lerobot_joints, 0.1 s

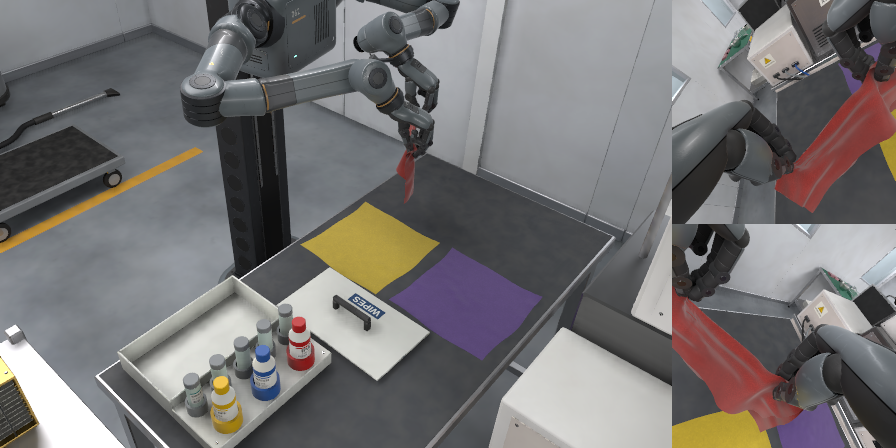R joints 38 78 -41 131 63 -56 30, 533 -170 249, 3 0 -100, 83 56 2, 0, tips 15 40 124, 24 53 125, 6 50 126, -14 43 56. L joints 67 38 -70 128 40 -106 104, 470 -23 256, 0 0 -100, -99 -17 0, 0, tips 15 -44 123, 24 -51 124, 6 -51 125, -14 -43 56. Torso joints 730. Base. Camera 1062 -1330 1039, -42 65 -63, 84 54 0
{"right_j1.pos": 37.7, "right_j2.pos": 77.9, "right_j3.pos": -41.0, "right_j4.pos": 130.6, "right_j5.pos": 63.2, "right_j6.pos": -56.3, "right_j7.pos": 30.0, "right_grip.pos": 0, "right_thumb_x.pos": 15.2, "right_thumb_y.pos": 39.9, "right_thumb_z.pos": 124.2, "right_index_x.pos": 24.0, "right_index_y.pos": 52.9, "right_index_z.pos": 125.3, "right_middle_x.pos": 5.6, "right_middle_y.pos": 50.1, "right_middle_z.pos": 125.9, "right_ring_x.pos": -13.6, "right_ring_y.pos": 42.8, "right_ring_z.pos": 56.2, "left_j1.pos": 67.1, "left_j2.pos": 38.2, "left_j3.pos": -70.0, "left_j4.pos": 128.4, "left_j5.pos": 40.3, "left_j6.pos": -106.0, "left_j7.pos": 103.9, "left_grip.pos": 0, "left_thumb_x.pos": 15.1, "left_thumb_y.pos": -43.6, "left_thumb_z.pos": 123.1, "left_index_x.pos": 23.9, "left_index_y.pos": -51.2, "left_index_z.pos": 123.7, "left_middle_x.pos": 5.6, "left_middle_y.pos": -50.6, "left_middle_z.pos": 125.2, "left_ring_x.pos": -13.5, "left_ring_y.pos": -42.6, "left_ring_z.pos": 56.1, "t1.pos": 730.1, "forward.pos": 0.0, "left.pos": 0.0, "turn_left.pos": 0.0}

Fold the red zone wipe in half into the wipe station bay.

{"right_j1.pos": 37.9, "right_j2.pos": 77.7, "right_j3.pos": -41.1, "right_j4.pos": 130.6, "right_j5.pos": 63.1, "right_j6.pos": -56.5, "right_j7.pos": 30.0, "right_grip.pos": 0, "right_thumb_x.pos": 21.5, "right_thumb_y.pos": 75.0, "right_thumb_z.pos": 107.1, "right_index_x.pos": 22.9, "right_index_y.pos": 35.2, "right_index_z.pos": 117.4, "right_middle_x.pos": 5.6, "right_middle_y.pos": 31.9, "right_middle_z.pos": 114.5, "right_ring_x.pos": -13.5, "right_ring_y.pos": 42.8, "right_ring_z.pos": 56.2, "left_j1.pos": 67.0, "left_j2.pos": 38.4, "left_j3.pos": -69.9, "left_j4.pos": 128.5, "left_j5.pos": 40.3, "left_j6.pos": -106.0, "left_j7.pos": 103.9, "left_grip.pos": 0, "left_thumb_x.pos": 21.8, "left_thumb_y.pos": -74.1, "left_thumb_z.pos": 106.5, "left_index_x.pos": 23.2, "left_index_y.pos": -38.0, "left_index_z.pos": 117.4, "left_middle_x.pos": 5.6, "left_middle_y.pos": -35.0, "left_middle_z.pos": 115.9, "left_ring_x.pos": -13.4, "left_ring_y.pos": -42.6, "left_ring_z.pos": 56.0, "t1.pos": 730.1, "forward.pos": 0.0, "left.pos": 0.0, "turn_left.pos": 1.7}
